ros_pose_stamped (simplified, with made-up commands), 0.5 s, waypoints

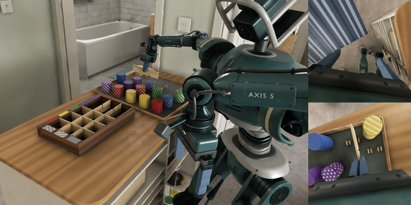R 157 -822 82, 18 -23 -96, -80 -60 0, 3. L 370 259 252, 0 0 -100, 0 -100 0, 110. Base. Camera 609 661 659, -30 -84 -46, -95 31 6
right_pose: {position: {x: 0.1568, y: -0.8217, z: 0.0816}, orientation: {x: 0.884, y: -0.443, z: 0.133, w: 0.066}}
right_gripper: {position: 0.0034}
left_pose: {position: {x: 0.3702, y: 0.2593, z: 0.2520}, orientation: {x: -1.000, y: -0.001, z: 0.000, w: 0.000}}
left_gripper: {position: 0.1100}
base: {forward: 0.0000, left: 0.0000, turn_left: 0.000}

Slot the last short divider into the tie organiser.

right_pose: {position: {x: 0.2098, y: -0.7553, z: 0.1283}, orientation: {x: 0.884, y: -0.443, z: 0.132, w: 0.066}}
right_gripper: {position: 0.0003}
left_pose: {position: {x: 0.3702, y: 0.2592, z: 0.2520}, orientation: {x: -1.000, y: 0.000, z: 0.000, w: 0.000}}
base: {forward: 0.0002, left: 0.0002, turn_left: 0.001}
